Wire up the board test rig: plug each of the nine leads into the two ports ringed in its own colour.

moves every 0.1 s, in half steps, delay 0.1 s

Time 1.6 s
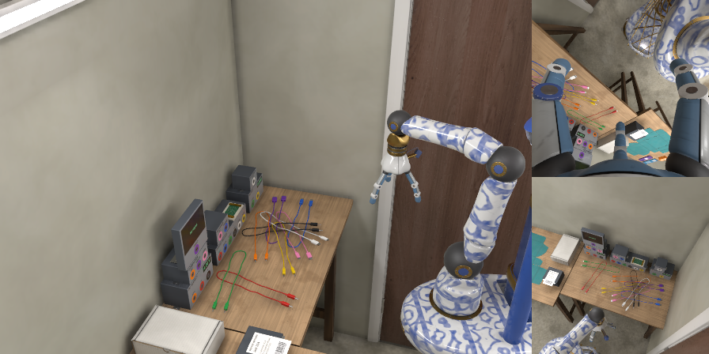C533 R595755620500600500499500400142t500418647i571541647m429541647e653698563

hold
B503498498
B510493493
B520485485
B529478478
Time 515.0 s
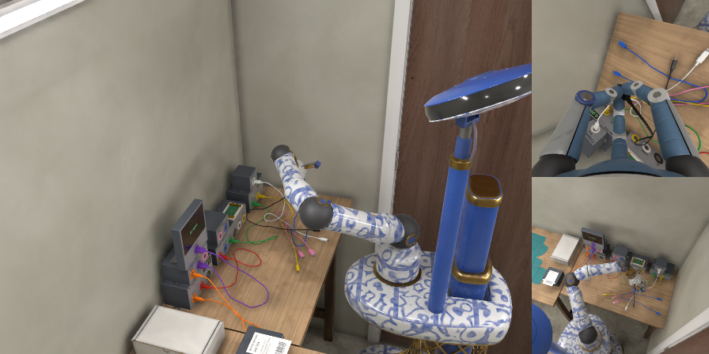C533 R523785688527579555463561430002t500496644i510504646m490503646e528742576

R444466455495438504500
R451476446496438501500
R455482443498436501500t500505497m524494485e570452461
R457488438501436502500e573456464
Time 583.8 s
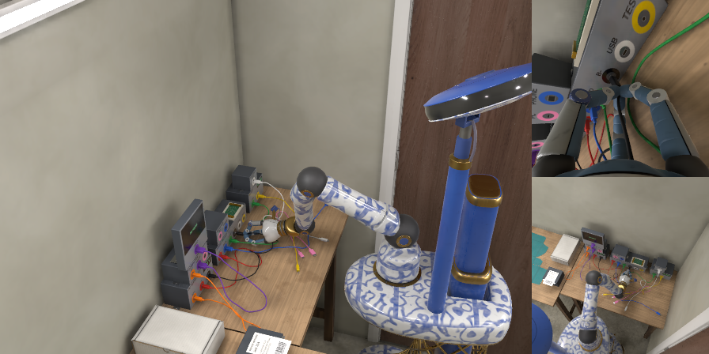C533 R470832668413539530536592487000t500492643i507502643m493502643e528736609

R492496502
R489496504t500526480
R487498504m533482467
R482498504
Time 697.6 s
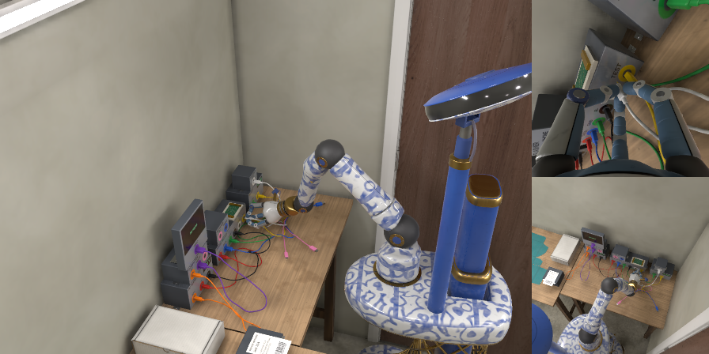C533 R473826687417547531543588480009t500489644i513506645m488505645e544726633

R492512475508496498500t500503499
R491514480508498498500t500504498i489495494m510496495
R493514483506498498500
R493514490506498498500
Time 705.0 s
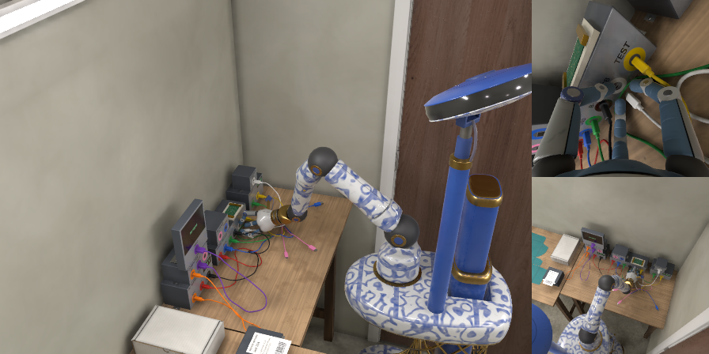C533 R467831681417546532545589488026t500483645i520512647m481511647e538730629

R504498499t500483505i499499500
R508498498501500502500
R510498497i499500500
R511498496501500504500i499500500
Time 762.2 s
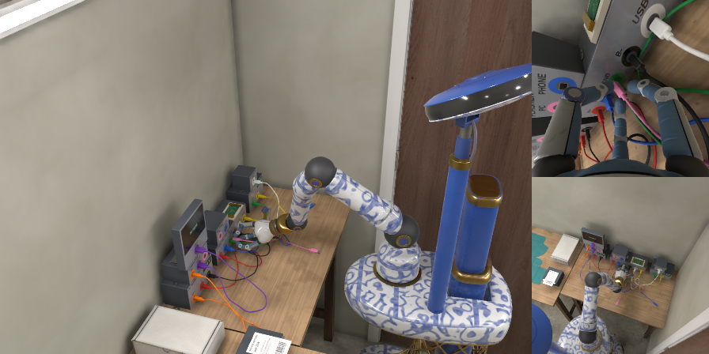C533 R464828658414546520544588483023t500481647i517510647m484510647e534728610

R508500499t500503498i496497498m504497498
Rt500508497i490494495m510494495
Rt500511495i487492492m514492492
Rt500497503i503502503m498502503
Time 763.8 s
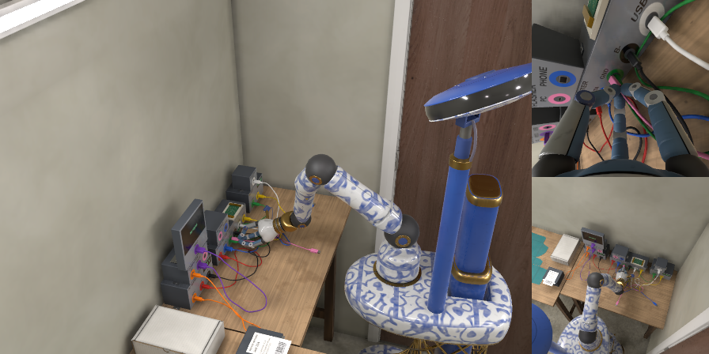C533 R466828658413546515545588486001t500493647i508504648m491504648e535727613

Rt500506499i496498498m508497498
Rt500507496i489494494m511495494
Rt500509495i487493493m512494493
Rm513494493
R498500501
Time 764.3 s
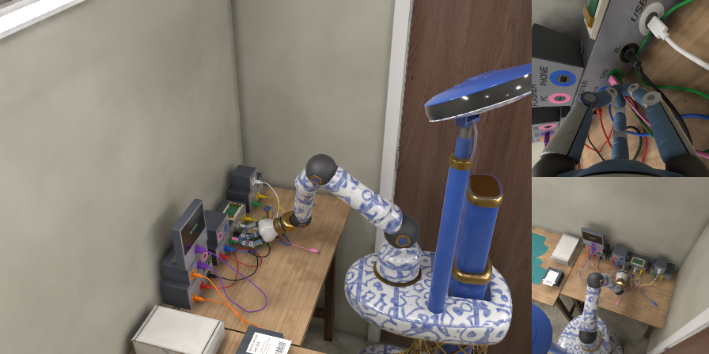C533 R467828658413546515545588486000t500495648i506504649m492504649e535727613

R500498500
R502496499
R502494499t500510495i487492492m514493492
R502492499i485492492
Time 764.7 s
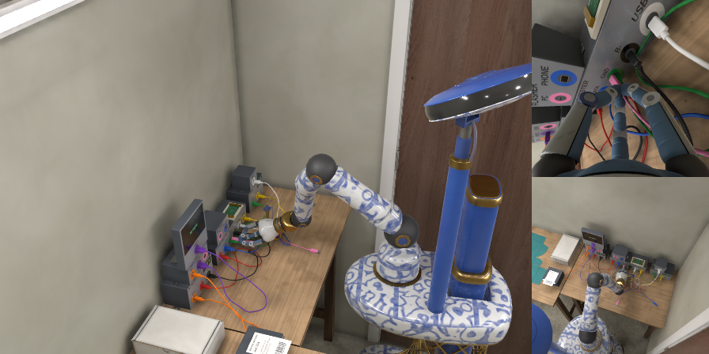C533 R467828658413546515545588486000t500495648i507504649m492504649e535727613

R502494499t500511494i484491490m516492490
Rt500512494i483490490m517491490
Ri483490489
Rt500513493i482490488m518491489
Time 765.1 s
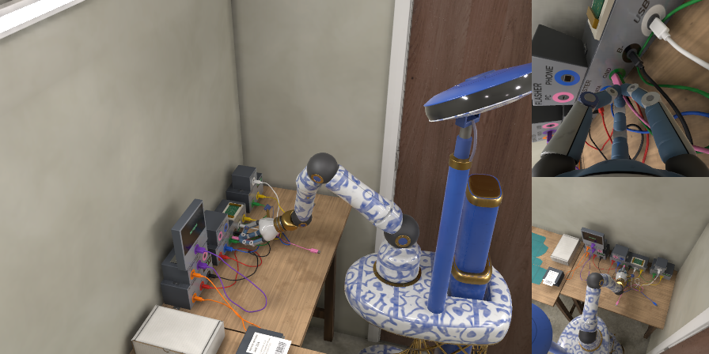C533 R467827657413546515545588486000t500495648i506504649m492503649e536726612

Rm519490488
Rm518491489
Rt500513492i481489487m519490488
Rt500514492i480488486m520489487
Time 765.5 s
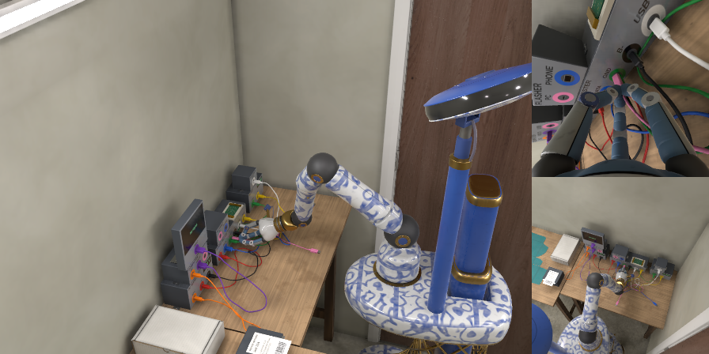C533 R467827657413546515545588486000t500495648i506504649m492503649e536726612

R502496499506500498500t500515491i479488485m521489486
R505492494513500496500t500516491i478487484m522488485
R506488492519498494500t500517490i477487483m523488484
R505486490525498492500i476486482m524487483
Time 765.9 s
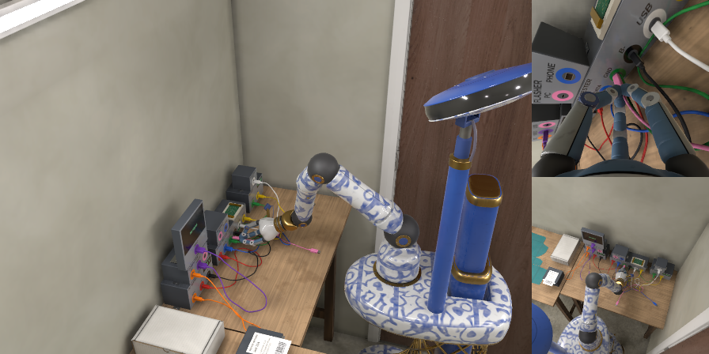C533 R468826657414547518546588492000t500495647i506504649m493503649e537725611

R503490495519500494500t500518489i475485481m525487482
Rt500517490i477487483m523488484
Rt500512494i483490489m517491490
Rt500511495i485491491m515492491
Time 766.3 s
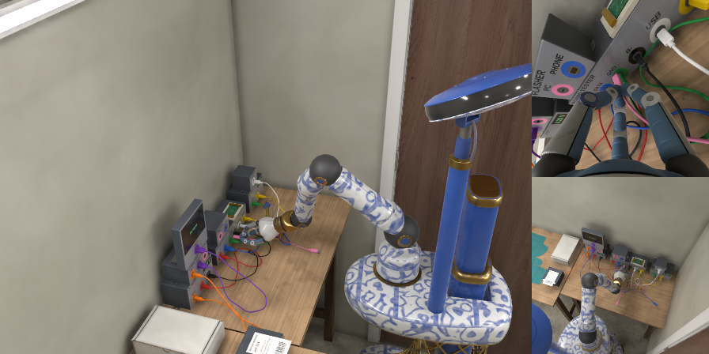C533 R468824656415548522549587501000t500495647i506504649m493503649e538723606

hold
Rt500511494i484491490m516492490
Rm517491490
hold
R501506502498500501500m516492491
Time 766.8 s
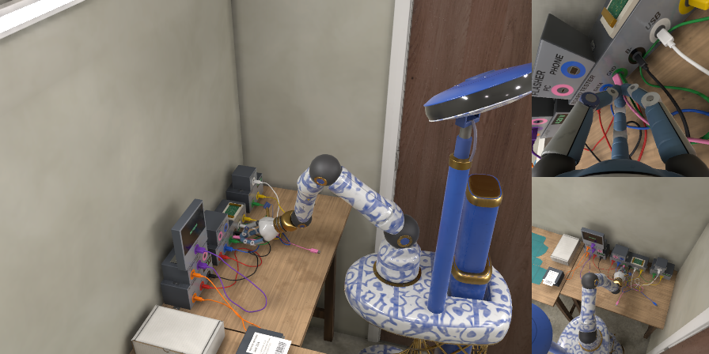C533 R468824656415548522549587501000t500496648i506504649m492504649e538723605

R499510503495500504500i485491490m515492491
R497514505494500506500
R497514505493500504500t500510495i485491491
R499510503
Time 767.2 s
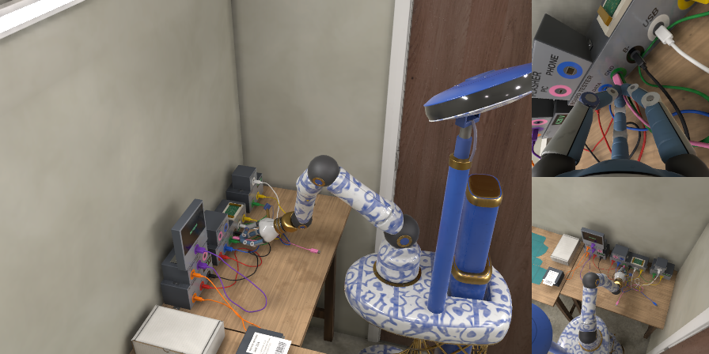C533 R468826657414547521547588498000t500496648i506504649m492504649e536725607

R500506500
Rt500505496i490494493m510495493
Rt500497498i499499496m502500496
Rt500492499i504502497m498502498
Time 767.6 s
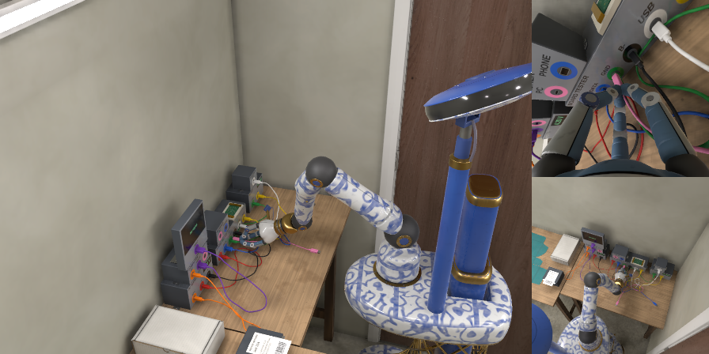C533 R468828657414546520547588497000t500495648i507504649m492504649e535727608

Rt500492500i504503498m496503499
Ri504503498m497503499
Rt500498500i502502499
Ri501500500m499501500
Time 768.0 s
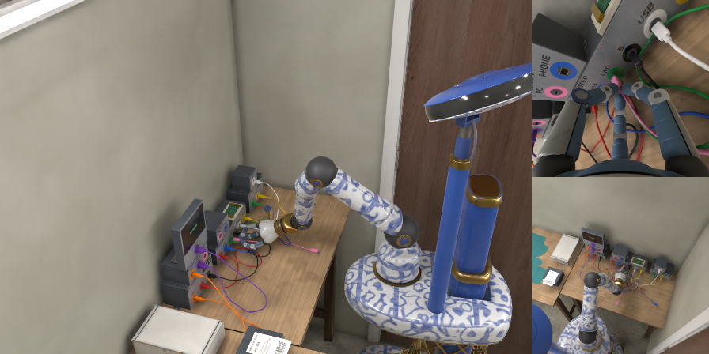C533 R468828657414546520547588497008t500488647i510506646m490505646e535727608

R500500500499500503500i500500501
R499502503494500506500
R499504503488500508500
R499504503m501500500
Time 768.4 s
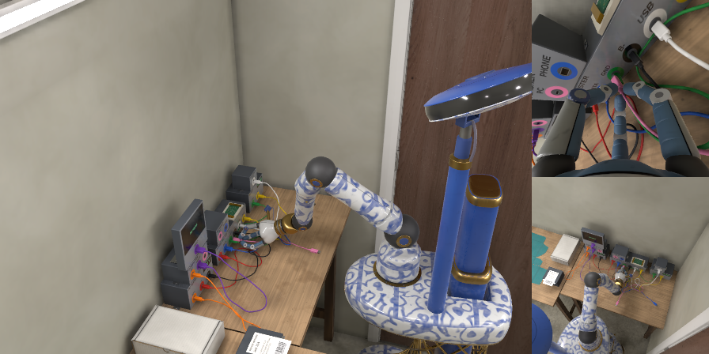C533 R468828657413545519545589495010t500487646i511507646m489506646e534727609

R500506500
Rm501500501
hold
hold
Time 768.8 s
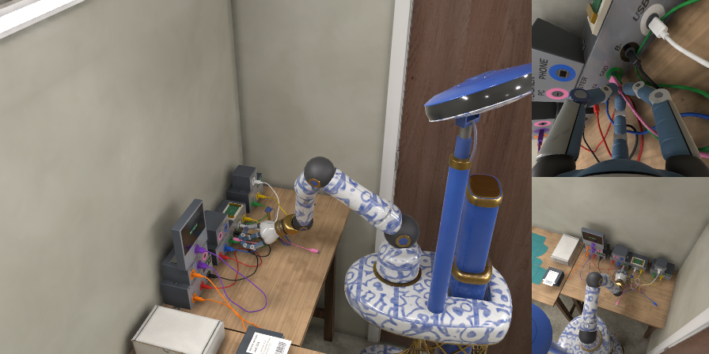C533 R467829657412544518543590492009t500487646i511507647m489506646e534729611

hold
R500502500m500501500
R500506500t500502500i498499500m501500500
Rt500503499i496498498m504498498
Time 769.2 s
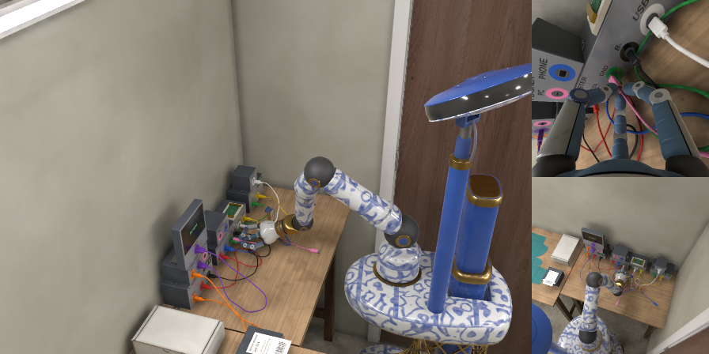C533 R468829657412544518543590492009t500487646i511507647m490506647e534729611

R500502500t500502500i498499500m501500500
Rt500503499i497498498m504499498
R500500500t500505498i494496497m507497497
hold
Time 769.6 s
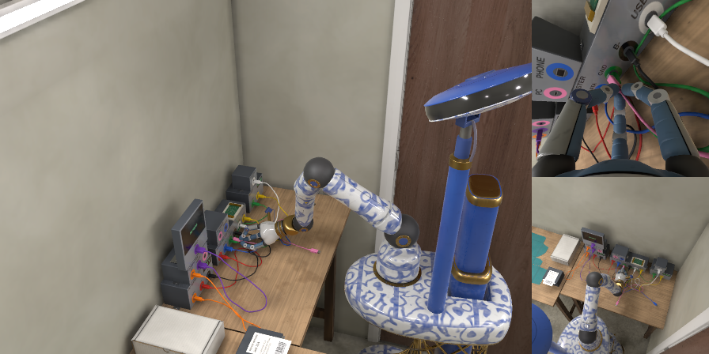C533 R468830657412544518543590492005t500489646i509505646m491504646e533729611

Rt500505498i493496497m508497497
Rt500503498i495498497m506498497
Ri494498497
Rm506498497
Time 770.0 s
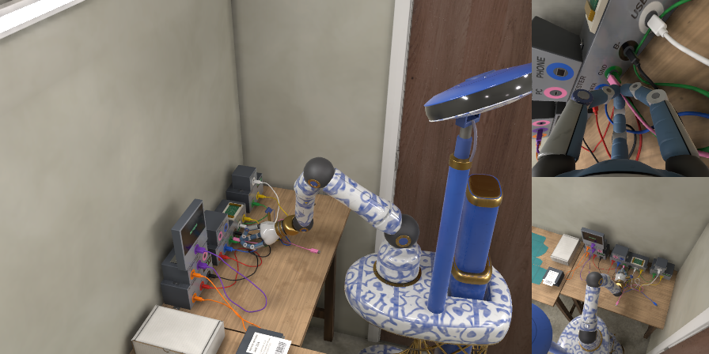C533 R468829657412544518543590492001t500492645i508504646m492503646e533729611

Rt500503499
R500498500
R500496500
R500494500
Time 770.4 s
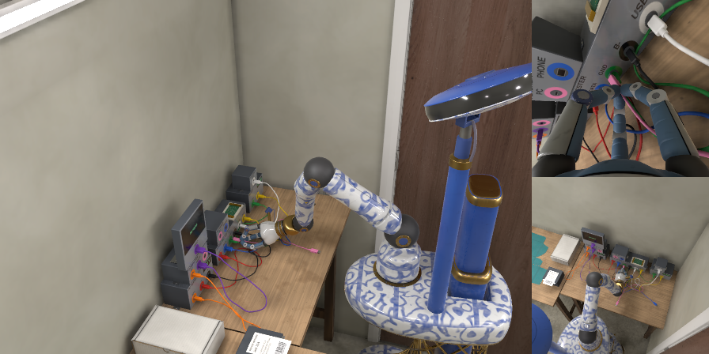C533 R468829657412544518543590492001t500492645i508504645m492503646e533729611

R500492500
R500492500t500503498i493497496m508497496
R500492500t500504498i492496496
Rt500505498i491496495m510496495
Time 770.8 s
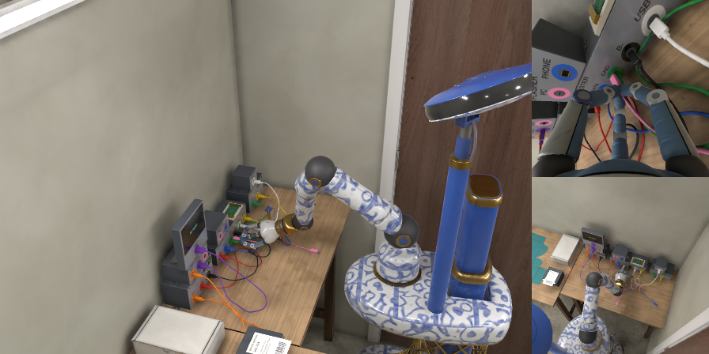C533 R468828657412544518543590492000t500493645i508504645m493503646e534728611

Rt500506497i490495494m510495494
R500498500i489495494m511495493
Rt500507496i488494493m512494492
Rm513494492
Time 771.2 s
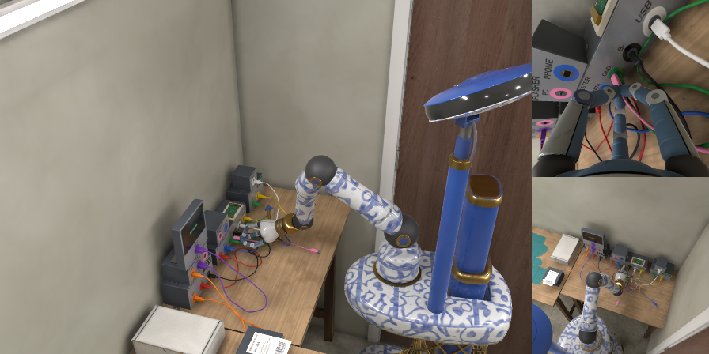C533 R468827657412544518543590492000t500493645i507504645m493503645e535727611

hold
R503496495
R504488486
R506480473
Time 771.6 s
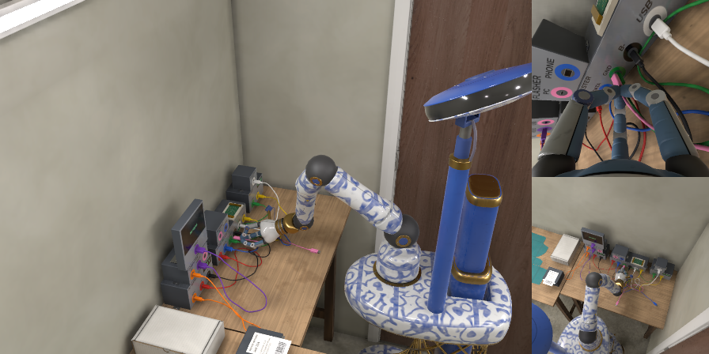C533 R468827656412544518543590492000t500493645i506504645m493503645e535727611

R506476460
R502474447501502497500
R498472435
R495474432501502497500e518484412
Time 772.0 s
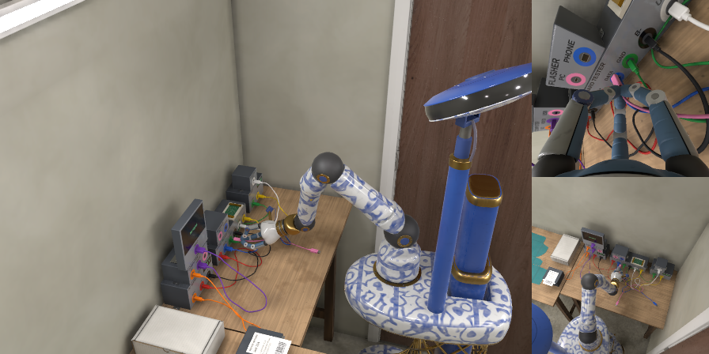C533 R469822647412545519544590492000t500493645i506504645m493503645e539722605

R494478435e504512360
R489478438502500499500e504534339
R487474445504502499500e517536356
R487472452e528526388
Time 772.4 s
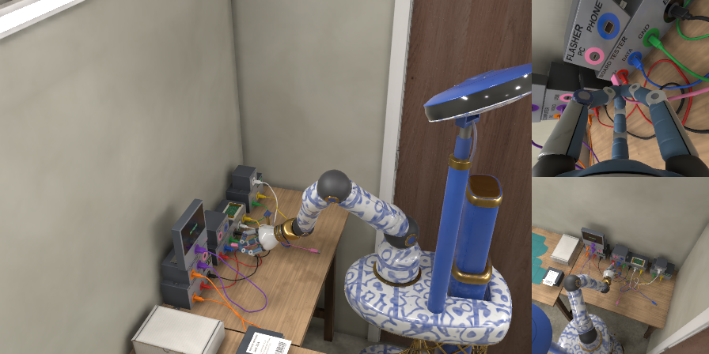C533 R467817634413546519545589492000t500493645i507504645m493503645e542722581

R489474464502502499500e528512430
R487480479502502499500e521498468
R489484499502502499500
R490488516504502499500
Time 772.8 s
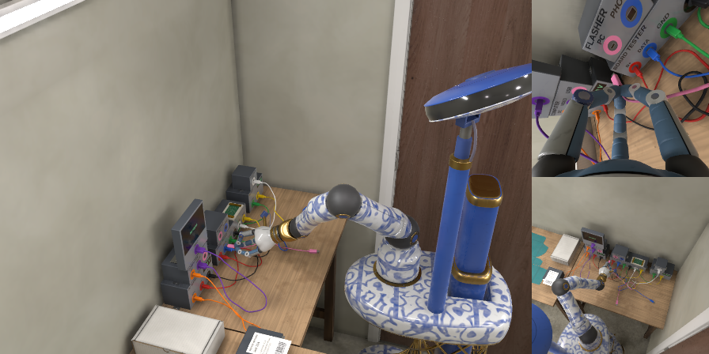C533 R464812628414546521546588493000t500493645i507504645m493503645e547725566

R492492528
R491494532502502499500
R493496532501502497500
R495498529501502497500
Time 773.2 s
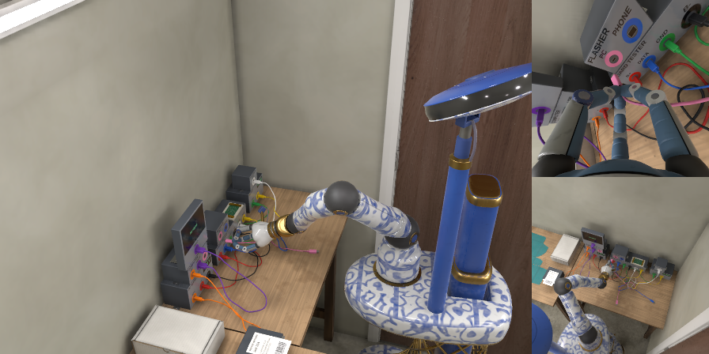C533 R463811633415547523547588494000t500493645i506503645m493503645e546724569

R494498521
R494500514
R496500508
R499500504500502500500
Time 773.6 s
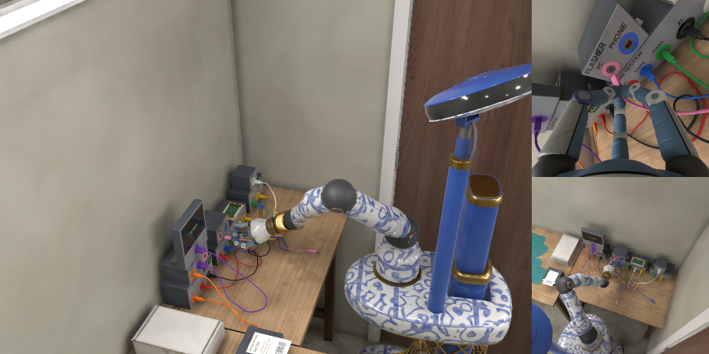C533 R462811637415547523547588494000t500493645i506503645m493503645e544724572

hold
hold
hold
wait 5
R496500501498498501500
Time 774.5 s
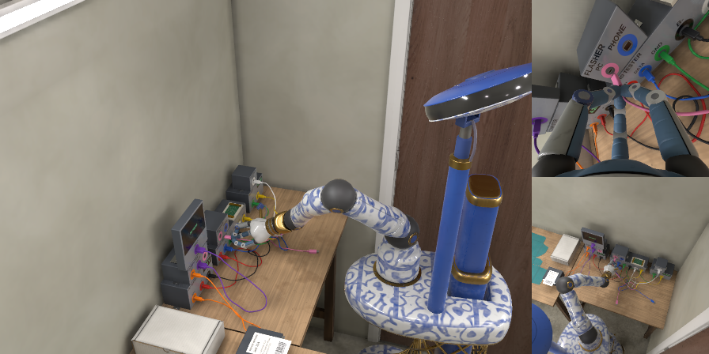C533 R462811638415547524547588494000t500493645i506503645m493503645e544724572

R492500502497498503500
R490500503497498503500
R490500501497498503500
R494500502
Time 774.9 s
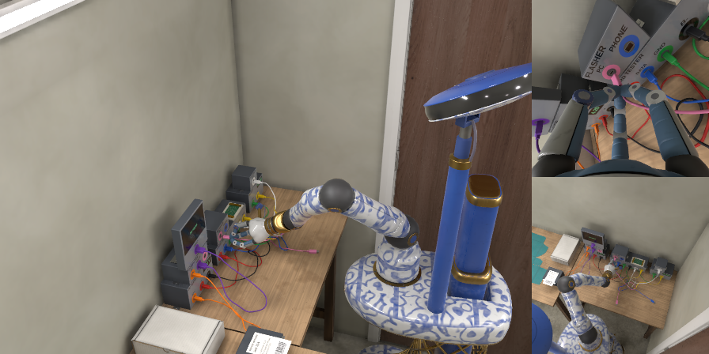C533 R460811638414546522546588493000t500493645i506503645m493503645e543725573

hold
Rt500506497i491495494m511494494
Rt500502499i496498498m506497497
Ri495497497
Rt500503498i493497496m508496495
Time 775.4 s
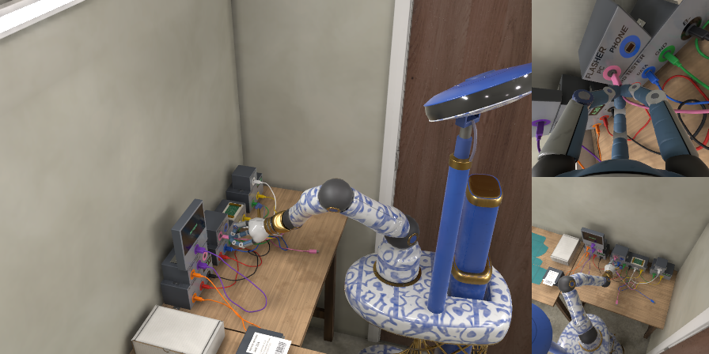C533 R460811638414546522546589492000t500493645i507503645m493503646e542725574

Rt500504498i492496496m509496495
Rt500505497i491496495m510495494
Rt500506497i490495494m511495493
R498502501t500507497i489494494m512494493
R496502501t500508496i488494493m513494492
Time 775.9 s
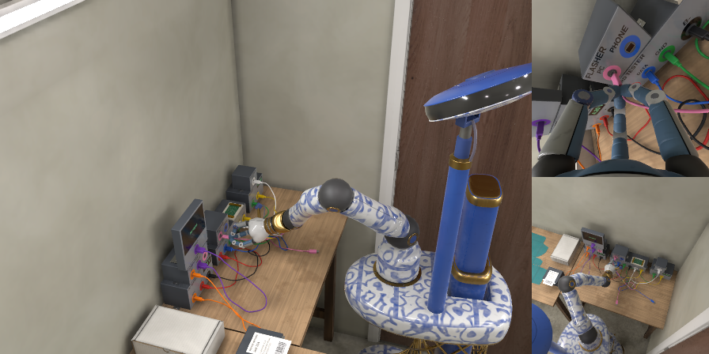C533 R460811638414546522546589492000t500493645i507503645m493503645e542725574

R494500502501500502500t500504498i493496496m508496495
R494500502502500508500t500502499i495498497m506497497
R498510507504502511500e475548466
R501520516504504513500i495497497e456626407
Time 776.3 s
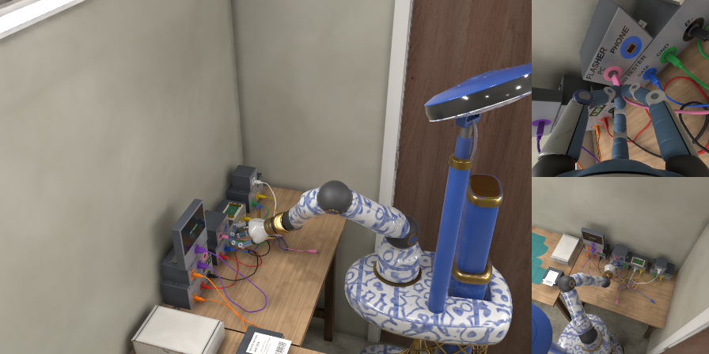C533 R459811638412543522543590493000t500494645i507504645m493503646e541726573

R495504506505500515500e462698361
R491488492506496513500e482706378
R492486488e500664422
Re504602459
